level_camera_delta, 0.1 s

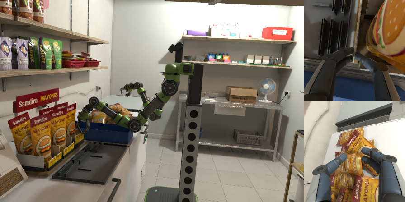R -272 373 2530, -41 63 66, 89 43 15, 34, tips 0 -26 146, 12 25 146, -12 25 146. L -461 538 1642, 6 91 -42, -99 10 8, 0, tips 0 8 144, 12 -7 146, -12 -7 145. Base. Camera 1477, 1 17 99, 100 -6 0

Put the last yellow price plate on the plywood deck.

R500500500500500500499t500499499i500500500m500500500 L500503499t500482490i500515493m500514494 B500500500
